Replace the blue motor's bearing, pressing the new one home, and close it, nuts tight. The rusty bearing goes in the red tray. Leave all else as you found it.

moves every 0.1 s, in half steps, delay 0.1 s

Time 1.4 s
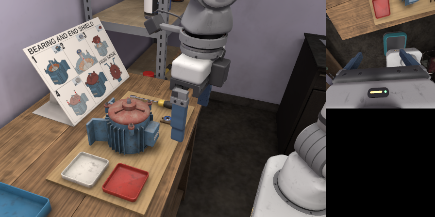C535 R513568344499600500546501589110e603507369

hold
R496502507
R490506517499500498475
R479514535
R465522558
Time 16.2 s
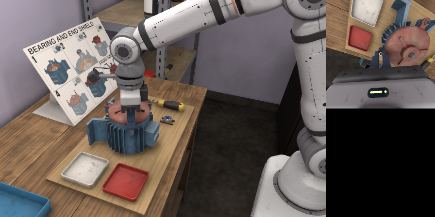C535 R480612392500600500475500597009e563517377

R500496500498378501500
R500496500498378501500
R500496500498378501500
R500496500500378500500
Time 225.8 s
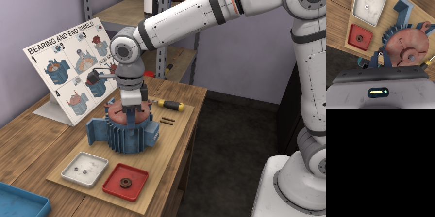C535 R480612392500600500470500595014e563517377

R500500500500378500500
R500498500498378501500
R500498500498378501500
R500498500500378500500
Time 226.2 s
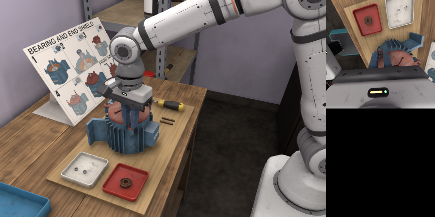C535 R480612392500600500407500537014e563517377

R500500500500384500500
R502500499500414500500
R502500499500448500486
R500500500500476500500
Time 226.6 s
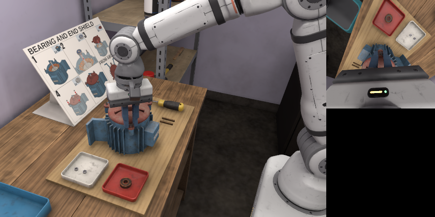C535 R480612392500600500408500461014e563517377

R500500500500490500500
hold
hold
hold
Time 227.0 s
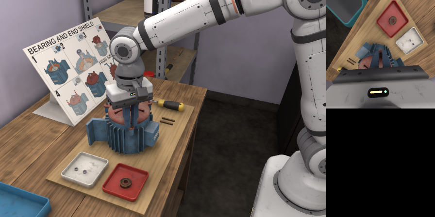C535 R480612392500600500413500451009e563517377

hold
R500500500500530500500
R500500500500562500500
R500500500500592500500
R500500500500610500500
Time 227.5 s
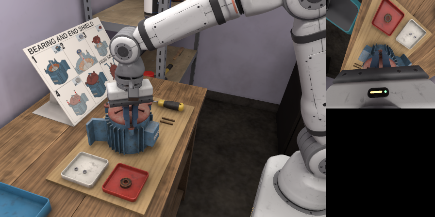C535 R480612392500600500403500478009e563517377

R500500500502620499500
R500500500502622499500
R500500500502622499500
R500500500500622500500
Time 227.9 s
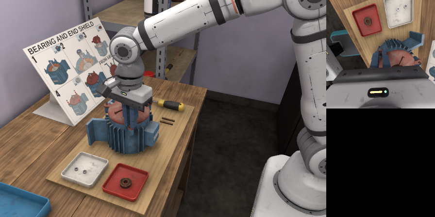C535 R480612392500600500420500559009e563517377

R500500500500622500500
R500500500500622500500
R500500500502622499500
R500500500502622499500
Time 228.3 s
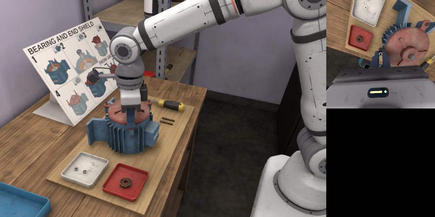C535 R480612392500600500495500600009e563517377

R502500499500622500500
R502500499500622500500
R502500499500622500500
R500500500502622499500
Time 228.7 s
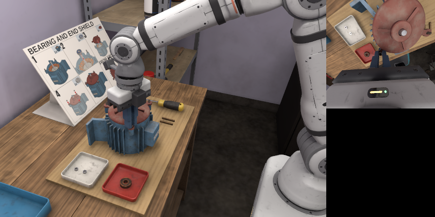C535 R480612392500600500573500568009e563517377

R499500498502622499500
R499500498500622500500
R499500498500622500500
R499500498500622500500
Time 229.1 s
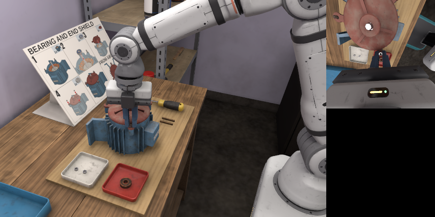C535 R480612392500600500599500487009e563517377

R499500498500622500500
R499500498502622499500
R499500498502622499500
R499500498502616501500
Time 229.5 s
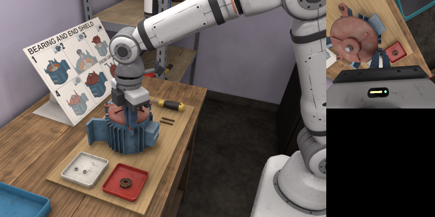C535 R480612392501600500553500415009e563517377

R500500500501588502500
R500500500500556500500
R500500500500528500500
hold
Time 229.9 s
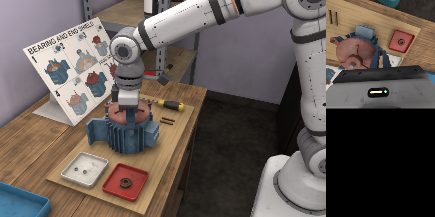C535 R480612392500600500500500400010e563517377

hold
R500500500500500500510
R500500500500500500504
hold
hold
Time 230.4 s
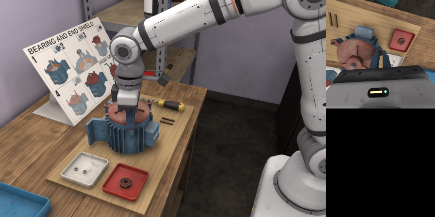C535 R480612392500600500499500400012e563517377

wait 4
R500498500
hold
hold
hold
R500488500
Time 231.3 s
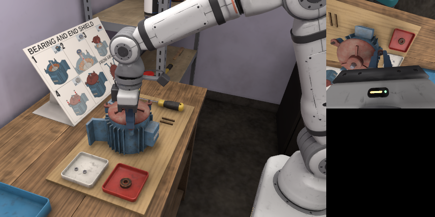C535 R480612392500600500499500400014e563517377

R500472500500498500505
R495454497500484500500
R488446493500464500500
R473454485500434500500
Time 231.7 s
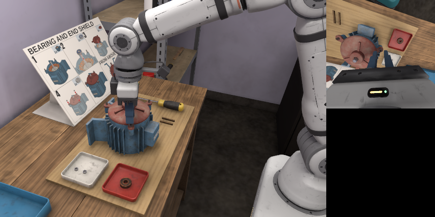C535 R479605392500600500506500400019e564516377

R458472477498410501500
R446500472498398499500
R444524470499396498500
R448540471500394500500
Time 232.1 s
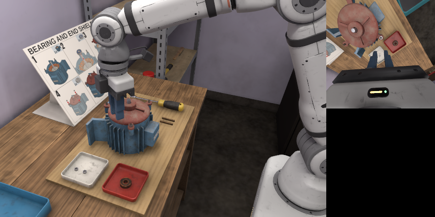C535 R470602387500600500565500424019e560518376

R453544474498394501500
R456548477498394501500
R456552477498394501500
R460554478498394501500
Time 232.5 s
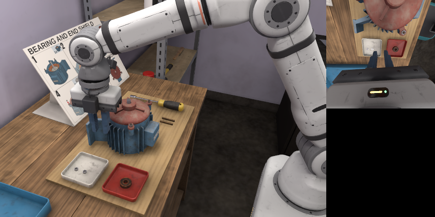C535 R460611382501600500600499490019e549525374

R463554479498394501500
R465558481498394501500
R468560482498396501500
R473562485499400502500
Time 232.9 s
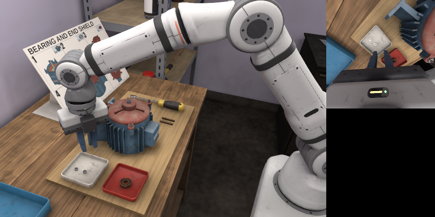C535 R452623378501600500578499562019e539532373

R478562488499410502500
R487552491500440500500
R493538496500472500500
R499518498
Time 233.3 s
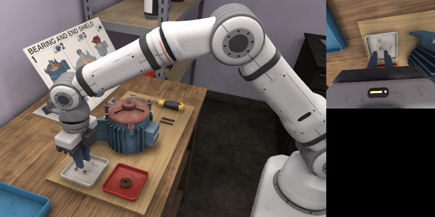C535 R448635375500600500536500593019e533538372

R500506500
R500500500500500500500
hold
hold
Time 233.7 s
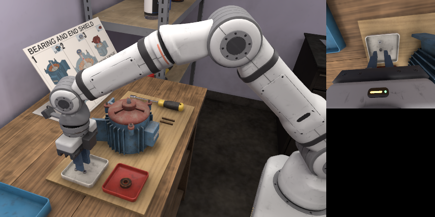C535 R448636375500600500534500594019e532539372

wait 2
R500506500
R500516500
R500526500500502500500
R502532501
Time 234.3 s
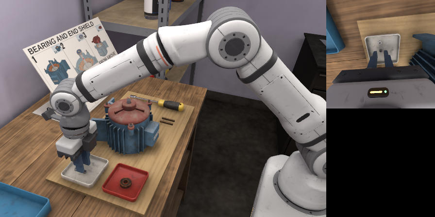C535 R448639375500600500534500594019e531540372

R502524501
R500512500
hold
hold
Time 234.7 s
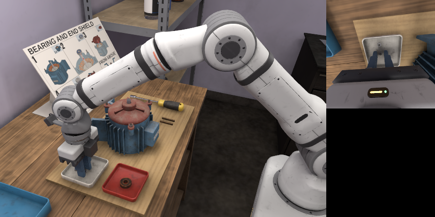C535 R448643375500600500535500594019e530541372

R500500500500500500481
hold
hold
hold
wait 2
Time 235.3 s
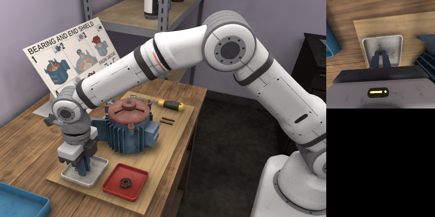C535 R448643375500600500535500594010e529542372

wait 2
R500484500
R501468502500492500500
R501444504500464500500
R502428508500434500500
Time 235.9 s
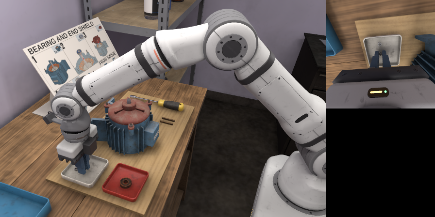C535 R448640375500600500533500594009e530541372

R504420513498410501500
R506420519498398501500
R508422527499394498500
R509426533500394500500
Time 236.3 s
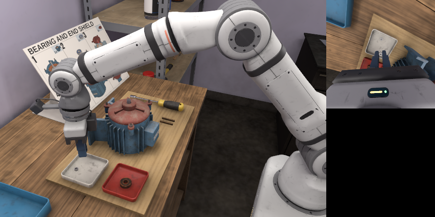C535 R448624378499600500475500597009e536535373

R510430541500394500500
R511434547500392500500
R513440554500392500500
R517446560499392498500
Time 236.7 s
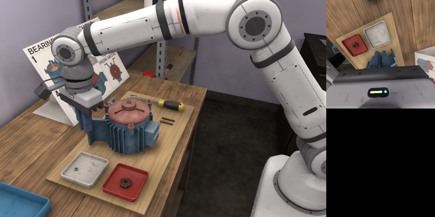C535 R451609386500600500414500552009e540531376

R517454566500394500500
R518464570498394501500
R520476576498392501500
R520490577500392500500
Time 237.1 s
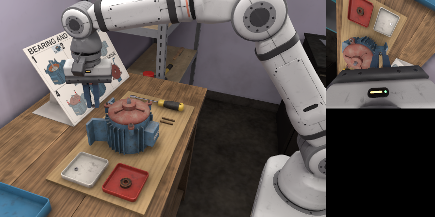C535 R454600400500600500403500478009e544529382

R521512573500398500500
R519528565500410500500
R512536542500440500500
R506532519500470500500
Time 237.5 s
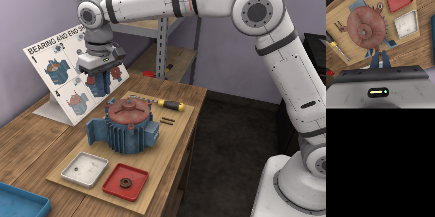C535 R458601415500600500442500419009e546529388

R501520504500488500500
hold
hold
hold
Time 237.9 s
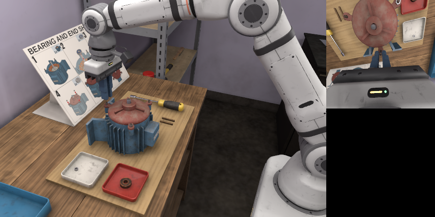C535 R459606417500600500454500411009e545529389

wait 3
R500502500
R500506500
R499514502
R497520503
R496520501
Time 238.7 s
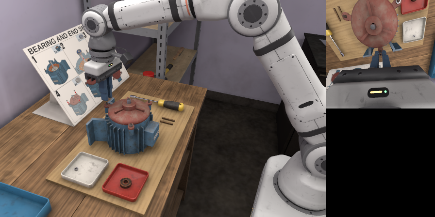C535 R459607417500600500454500411009e545530389

R498516501
R500508500
R500504500
R500502500
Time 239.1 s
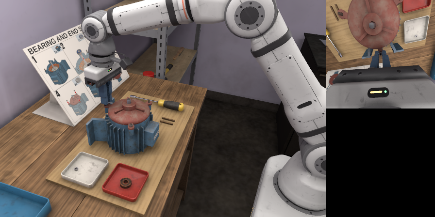C535 R458610418500600500454500411009e544531390

hold
hold
hold
hold
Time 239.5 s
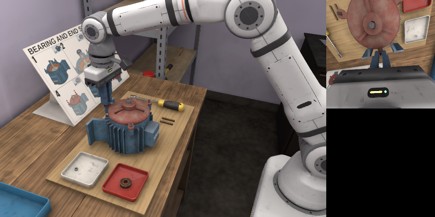C535 R458611418500600500454500411009e544531390

hold
R500502500
hold
R502504499
R502504499500506500500
R502504499500530500500
R502504499500558500500
R500504500502586499500
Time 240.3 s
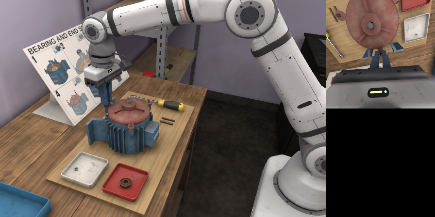C535 R458611418500600500447500415009e544531390

R502504499501608498500
R502504499499618498500
R502504499500620500500
R502504499502620499500
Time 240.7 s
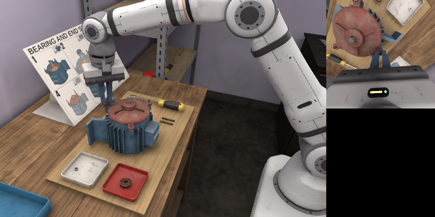C535 R458611418500600500404500471009e544531390

R502504499501620498500
R502504499499620498500
R502504499499620498500
R502504499499620498500
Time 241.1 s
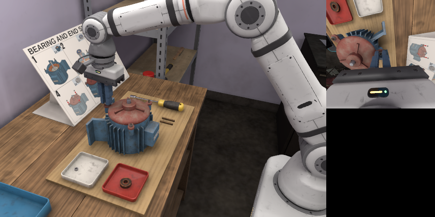C535 R458611418499600500415499553009e544531389

R502504499501620498500
R502504499501620498500
R502504499502620499500
R502504499500620500500
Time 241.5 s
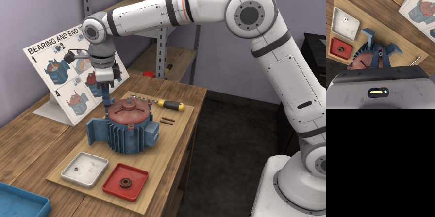C535 R458611418500600500484500599009e544531389

R502504499500620500500
R502504499499620498500
R502504499499620498500
R502504499502620499500
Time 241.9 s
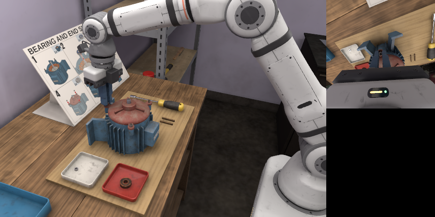C535 R458611418500600500564500577009e544531390

R502504499502620499500
R502504499500620500500
R502504499499620498500
R502504499499620498500
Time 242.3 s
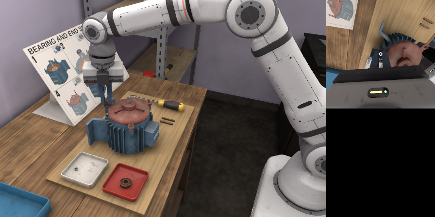C535 R458611418499600500600501502009e544531389

R502504499499620498500
R502504499502620499500
R502504499502620499500
R502504499502620499500
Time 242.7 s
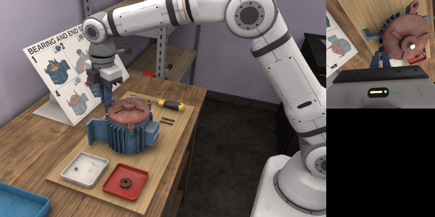C535 R458611418500600500567500426009e544531390

R502504499499616498500
R502504499499588498500
R502504499500554500510
R500504500500526500505
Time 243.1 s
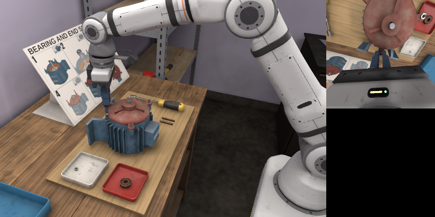C535 R458611418500600500496500400009e544531390

hold
R500502500
R502500499500494500500
R502498499500470500500
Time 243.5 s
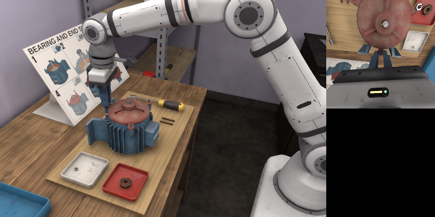C535 R458612418500600500485500401014e543531390

R500500500500440500500
R500498500500410500500
R500500500500390500500
R500500500498382501500
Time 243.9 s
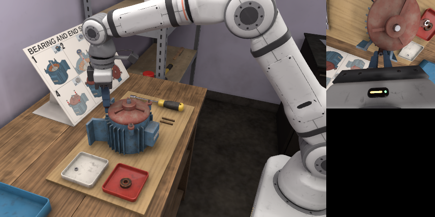C535 R458612418500600500524500403014e543531390

R500500500498378501500
R500498500498378501500
R500498500500378500500
R500500500500378500500
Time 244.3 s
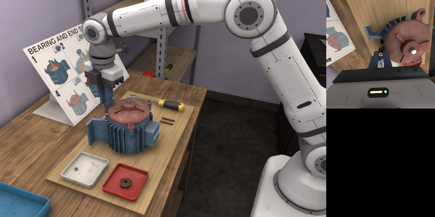C535 R458612418500600500590500455014e543531390

R500500500498378501500
R502500499498378501500
R502498499498378501500
R500498500500378500500
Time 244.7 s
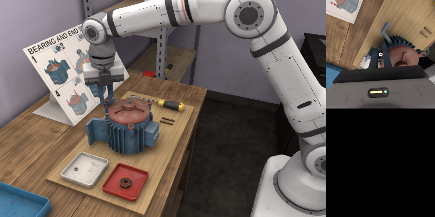C535 R458612418500600500591500541014e544531390

R500500500500378500500
R500500500500378500500
R500498500498378501500
R500498500498378501500
